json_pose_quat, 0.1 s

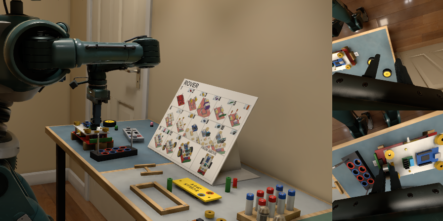R 313 53 107, -1 -1 -100, 5 100 -1, 12. L 285 418 214, 1 -1 -100, 46 89 0, 37. Base. Camera -215 -1394 471, 48 85 -20, 87 -48 5
{"right": {"position": [0.313, 0.053, 0.107], "rotation": [0.003, -0.024, -1.000, 0.004], "gripper": 0.012}, "left": {"position": [0.285, 0.418, 0.214], "rotation": [0.006, 0.236, 0.972, -0.002], "gripper": 0.037}, "base": [0.000, 0.000, 0.000]}

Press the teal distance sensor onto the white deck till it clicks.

{"right": {"position": [0.321, 0.065, 0.100], "rotation": [-0.001, 0.001, -1.000, -0.001], "gripper": 0.000}, "left": {"position": [0.285, 0.417, 0.214]}}
